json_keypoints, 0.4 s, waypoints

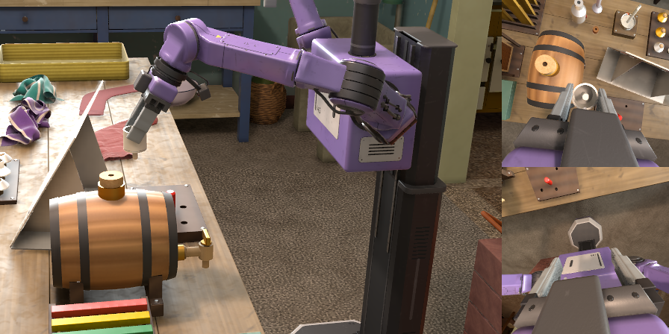R 290 -41 500, 0 0 -100, 0 -100 0, 94. L 632 308 305, 50 -1 -87, -1 -100 1, 45. Camera 777 1874 874, -22 -90 -38, -97 22 4
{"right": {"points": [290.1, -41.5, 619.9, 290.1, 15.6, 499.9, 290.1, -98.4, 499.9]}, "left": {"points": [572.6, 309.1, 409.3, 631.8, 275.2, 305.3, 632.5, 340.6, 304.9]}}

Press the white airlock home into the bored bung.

{"right": {"points": [290.2, -41.9, 619.9, 290.1, 15.1, 499.9, 290.1, -98.9, 499.9]}, "left": {"points": [622.0, 392.7, 438.1, 680.3, 362.2, 333.4, 680.6, 422.3, 333.3]}}
